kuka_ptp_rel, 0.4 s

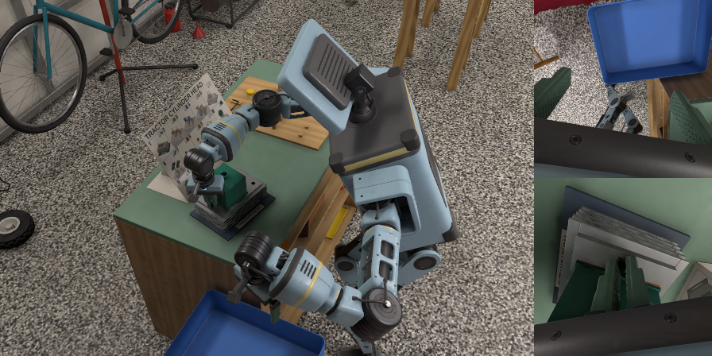R joints 116 -7 -98 49 97 -92 -31, 566 35 100, -8 -9 -99, 100 -7 -7, 9. L joints 96 87 -46 107 97 -115 65, 374 512 258, 0 0 -100, 70 -72 0, 110. Torso joints 425. Base. Camera 277 1221 1399, 6 -71 -70, -100 -5 -4

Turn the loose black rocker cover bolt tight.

R: PTP_REL {A1 0.06, A2 -0.26, A3 -0.72, A4 -0.76, A5 0.47, A6 0.20, A7 44.94}
R: GRIP(0.0)
L: PTP_REL {A1 -0.25, A2 0.20, A3 -0.20, A4 0.12, A5 0.01, A6 0.34, A7 -0.06}
SET_torso({t1 1.3})
